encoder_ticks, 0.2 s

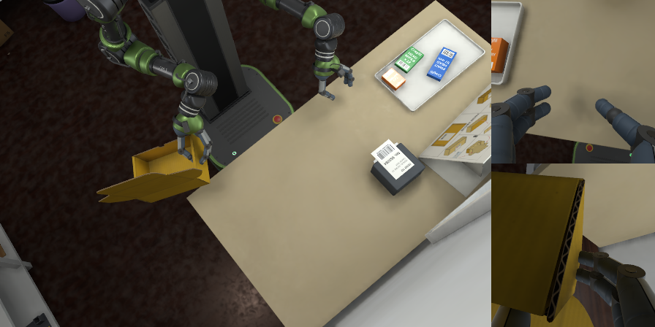R joints -19 -27 133 -61 -101 -38, 390 -293 1029, 70 -34 -63, 47 88 4, 5, tips 0 -11 145, 12 13 146, -12 8 146. L joints 10 -18 113 38 -77 67, 446 229 890, 47 13 -87, 4 -99 -13, 54, tips 0 36 145, 12 -35 147, -12 -35 147. Torso joints 727. Base. Camera 949 -308 2334, -33 8 -94, 61 78 -14
1831,1739,3556,1356,901,1620,5,0,-11,145,12,13,146,-12,8,146,2167,1844,3334,2476,1167,2814,54,0,36,145,12,-35,147,-12,-35,147,727,0,0,2048

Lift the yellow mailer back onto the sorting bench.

1831,1741,3555,1354,901,1618,0,0,8,135,12,-1,140,-12,-7,138,2166,1845,3333,2476,1167,2814,55,0,37,145,12,-35,147,-12,-35,147,727,0,0,2048
